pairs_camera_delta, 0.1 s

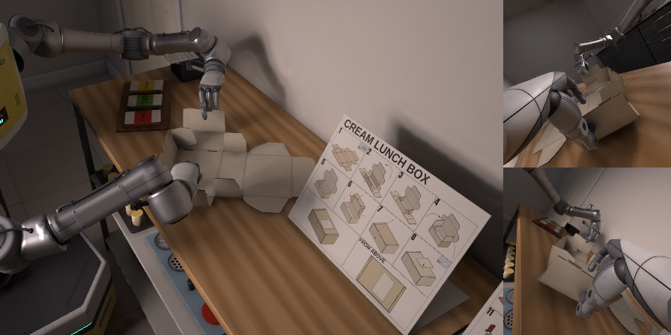R -165 58 1325, 5 41 91, 10 -91 40, 28, tips 15 20 122, 17 81 124, 7 47 80, -11 44 71. L -138 -150 1597, -3 99 14, 3 -14 99, 27, tips 15 -20 122, 17 -81 123, 7 -47 80, -10 -44 71. Base. Camera 920, 0 -80 -60

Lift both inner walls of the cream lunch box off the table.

R: position x=+0 y=+3 z=-5 rotation rx=-3.0 ry=-0.4 rz=+0.4 grip=-3 thumb thumb_x=+1 thumb_y=+3 thumb_z=+0 index index_x=+0 index_y=-1 index_z=+0 middle middle_x=+0 middle_y=+0 middle_z=+0 ring ring_x=+0 ring_y=+0 ring_z=+0 | L: position x=+0 y=-4 z=+4 rotation rx=+3.0 ry=+0.3 rz=-0.3 grip=-2 thumb thumb_x=+1 thumb_y=-2 thumb_z=+0 index index_x=+0 index_y=+1 index_z=+0 middle middle_x=+0 middle_y=+0 middle_z=+0 ring ring_x=+0 ring_y=+0 ring_z=+0 | base forward=+0 left=+0 turn_left=+0.0
